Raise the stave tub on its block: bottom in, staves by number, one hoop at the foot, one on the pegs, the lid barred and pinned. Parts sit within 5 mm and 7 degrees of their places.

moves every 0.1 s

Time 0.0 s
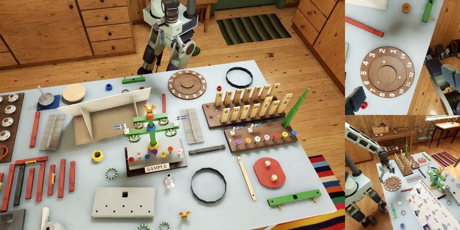C555 R499724514500600501434500575138e486595578

hold
R500497500
R500490500e500491501
R500482500e500482500
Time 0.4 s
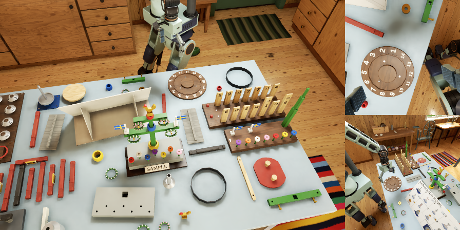C555 R499720514500600501434500575138e486594579

R500478500e500478500
R500479500e500479500
R500484500e500481497
R500493500e500489497
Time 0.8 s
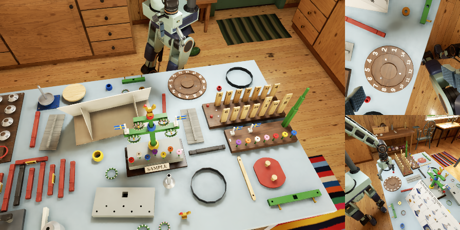C555 R499712514500600501434500575138e486585579

R500499500
hold
hold
hold
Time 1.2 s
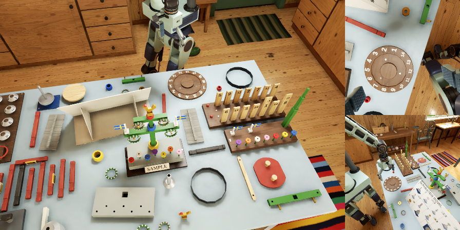C555 R499713514500600501434500575138e486584578

R493502498500499500500
R485504497
R471508494500497500500
R459512492500495500500
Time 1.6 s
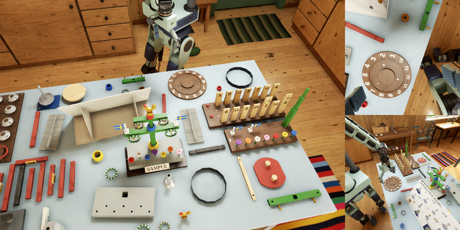C555 R490715512501600501431500573138e484584576

R450515489500495500500
R445516489500495500500
R444517489500494501500
R444517489500494501500
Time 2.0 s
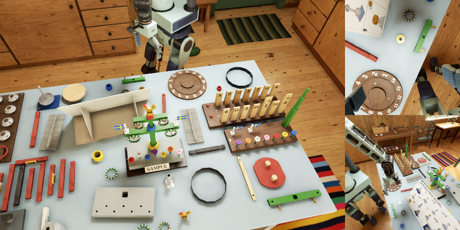C555 R466722508501600501425500567138e477587567

R443517488499494501500
R443516488499494501500
R443516489500494501500
R443517489500494501500
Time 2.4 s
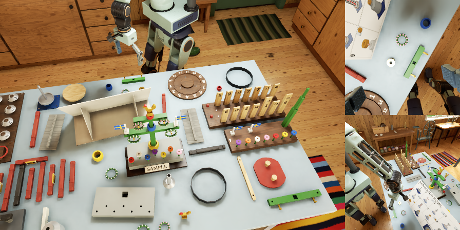C555 R442730502501600501420500559138e465593557

R443517489499494501500
R443516489499494501500
R443516488499495501500
R444517488500495501500
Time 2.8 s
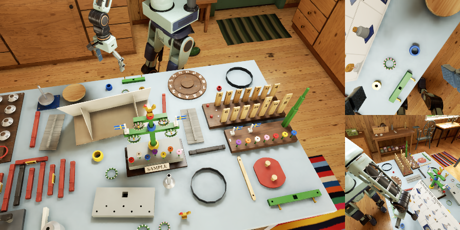C555 R417737497501600501415501552138e451603550

R444517489500494501500
R444516488499494501500
R444516488499494501500
R445516489499494501500
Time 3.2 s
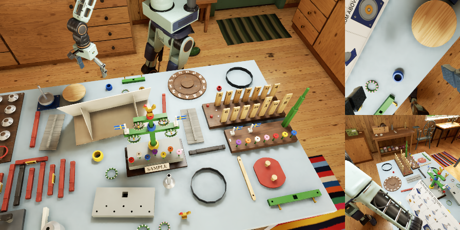C555 R392745492501600501410501544138e435617545

R444517489499495501500
R444517489499495501500
R446521489500494501500
R450526489500495502500
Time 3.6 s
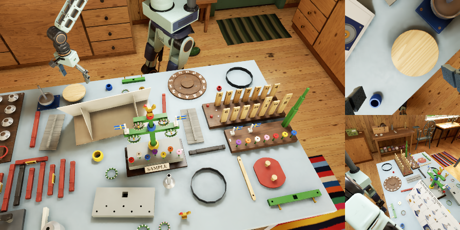C555 R368753487501600501407501536138e422637542

R463534491499496502500
R477538495
R489532497499499501500
R496520497
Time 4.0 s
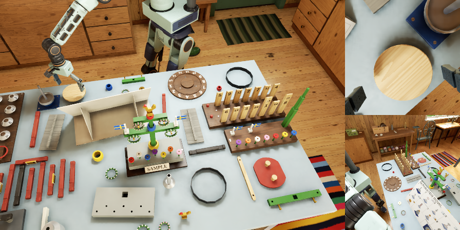C555 R359767485501600500405501533138e416658540

R500509498
hold
hold
hold
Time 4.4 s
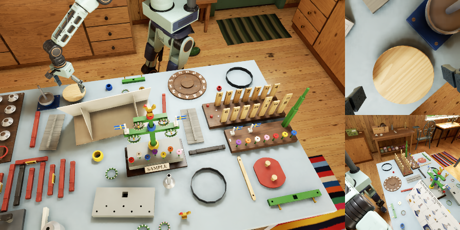C555 R359769485500600500405500533138e416659539

hold
R500505501
R501511503
R501519503
R501522502
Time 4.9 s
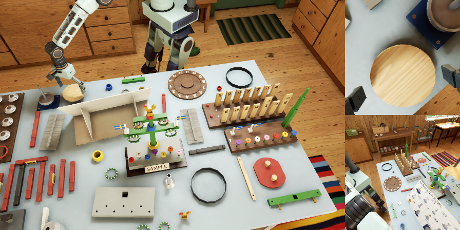C555 R359773486500600500405500533138e415662539

R500520501
R500515501
R500508500
hold
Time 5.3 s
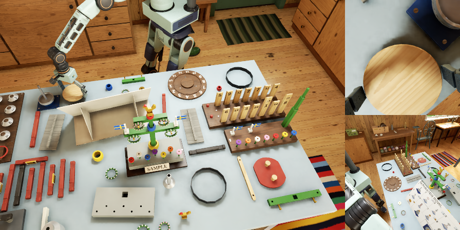C555 R359780486500600500405500533138e415667539

hold
hold
R500500500500500500482
hold
hold
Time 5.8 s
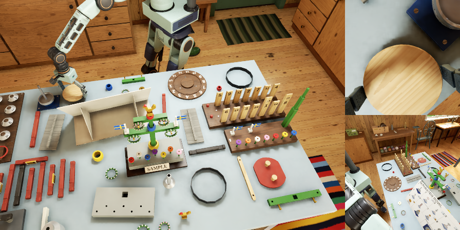C555 R359780486500600500405500533133e415667539

hold
R500500500
hold
hold
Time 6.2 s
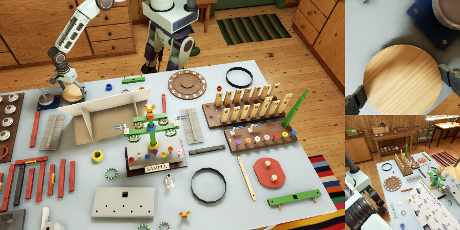C555 R359780486500600500405500533128e415667539

hold
R500494500
R500485501
R500469505
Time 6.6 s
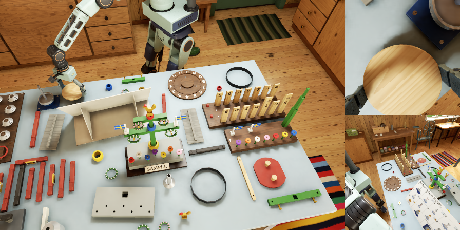C555 R359776487500600500405500533128e415664539

R502457511
R504452522
R507456534
R509466546
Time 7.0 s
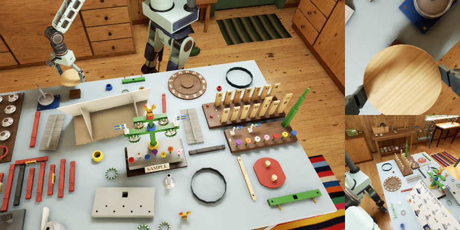C555 R361756498499600499406499533128e417641546

R511478553
R511489557
R511495559
R511497559501499499500
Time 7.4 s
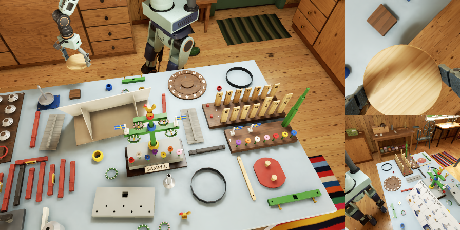C555 R366752523499600499405500533128e418623560

R511497558
R510498554
R509498548
R506499534
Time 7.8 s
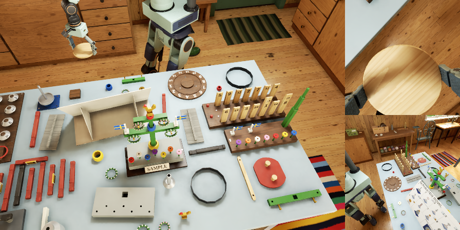C555 R370751546500600499405500532128e420614573

R503499520
R502500509
hold
R500499500
hold
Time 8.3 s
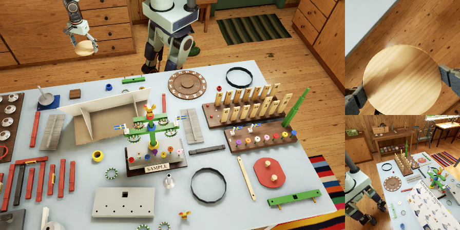C555 R371751549500600500405500532128e420612575

B499500501
R500500500 B495502508
B487505520
B477507534
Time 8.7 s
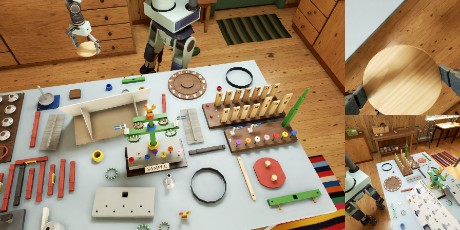C555 R377751546501600500404501528128e423613574

B468509547
B460512559
B456513566
B453513570
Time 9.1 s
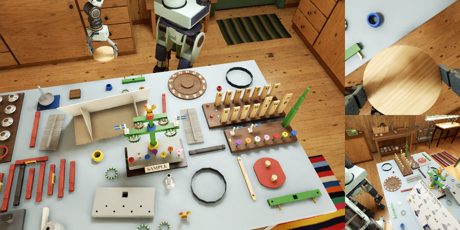C555 R405751534500600500401500510128e444613571

B451513573
B453513571
B456513566
B462511557
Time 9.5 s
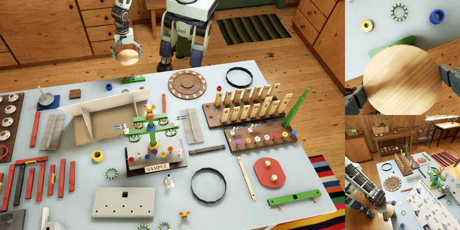C555 R440751528500600500401500489128e471612572

B468509548
B476507536
B485505523
B495502509
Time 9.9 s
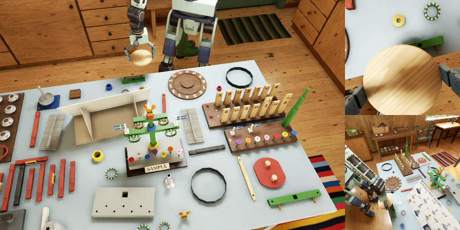C555 R456750528500600500402500480128e485612575

B501504507
B503509514
B504516526
B504521537
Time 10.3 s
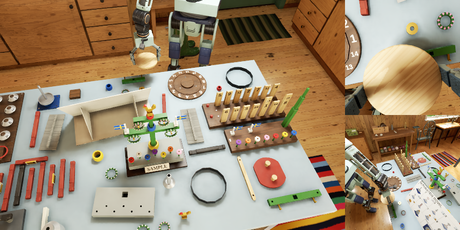C555 R466751521500600500403500474128e490613571

B505526545
B505530552
B505533557
B506535560
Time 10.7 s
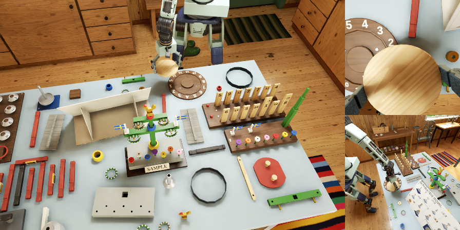C555 R497751506500600500409500459128e512613560

B506535561
B506535561
B506534558
B506531554
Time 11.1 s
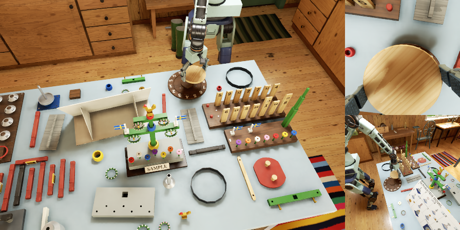C555 R535751495500600500418500443128e540613550

B505527547
B504523540
B503517530
B502511520
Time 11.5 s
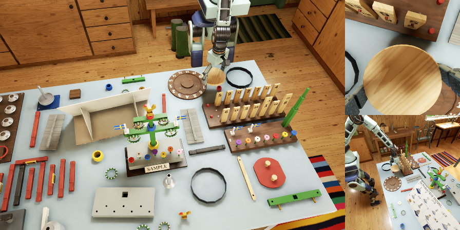C555 R558751492500600500425500434128e560612547

B501506510
hold
hold
R494500503500499500500
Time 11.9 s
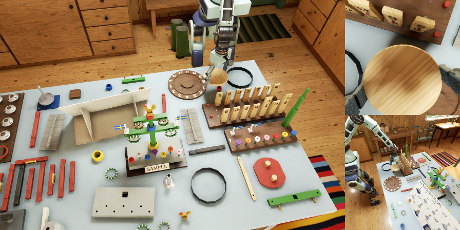C555 R560751492500600500425500433128e562612547

R486501507500497500500
R473502513500495500500
R461502518500493500500
R453503522500492500500
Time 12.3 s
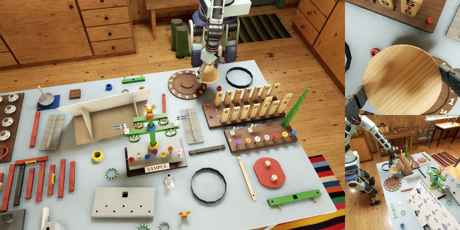C555 R547751498500600500432500427128e555611550

R449505525500491500500
R450513524500491500500
R454521522501492500500
R467531516501494501500
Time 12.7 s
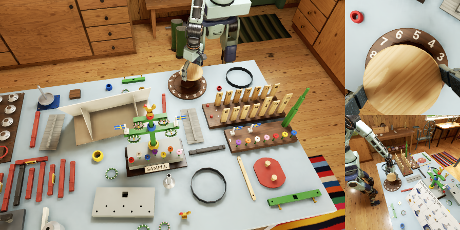C555 R526759508501600500442501419128e540614554

R480537509500496501500
R491531504
R497519502
R499508501
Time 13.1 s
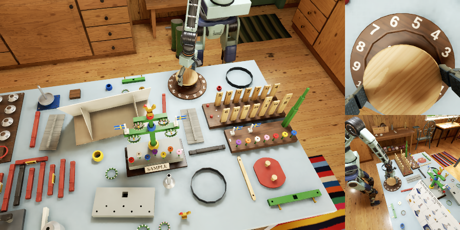C555 R522770510500600500444500417128e534623550

hold
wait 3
R501500500
hold
R501499500500499500500
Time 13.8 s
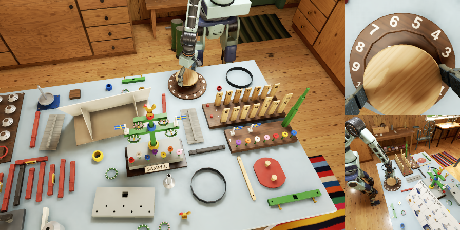C555 R522770510500600500443500418128e535623549

R501499500
hold
hold
R501505498
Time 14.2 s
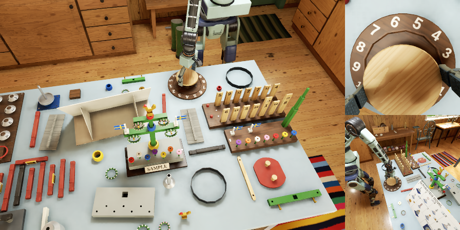C555 R523770509500600500444500417128e535623549

R502510497
R503515496
R502518497
R501515499
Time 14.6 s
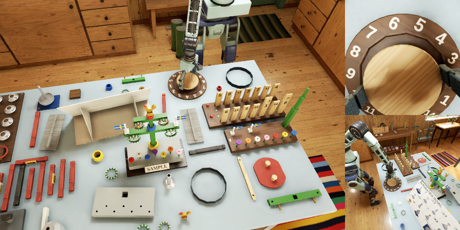C555 R524777508500600501444501417128e535628546

R500510499
hold
R500502500500500500510
hold
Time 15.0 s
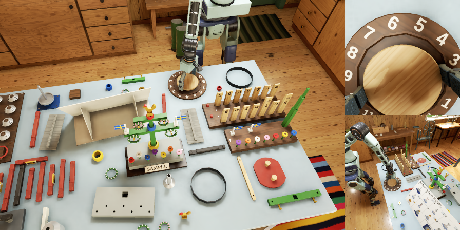C555 R524779508500600500444500417130e534630545

hold
hold
hold
hold
R501493501
